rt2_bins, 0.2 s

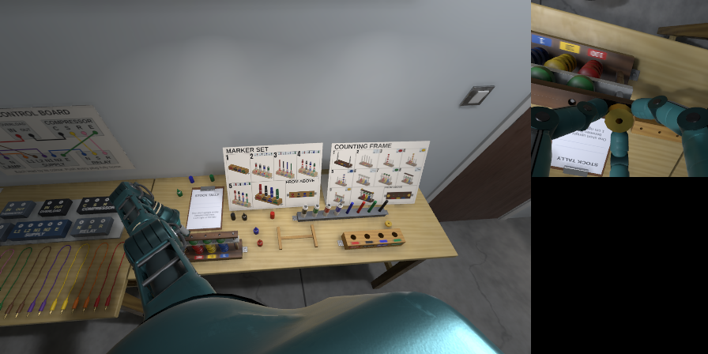R 552 21 955, 0 -1 -100, 73 68 0, 28, tips 0 -22 152, 19 11 152, -19 11 152. Base. Head -35 52. Camera 91 -43 1726, 51 -35 -79, -57 -82 0

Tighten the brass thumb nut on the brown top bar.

0 128 128 128 128 128 137 198 128 128 127 128 128 128 127 129 128 128 128 128 128 128
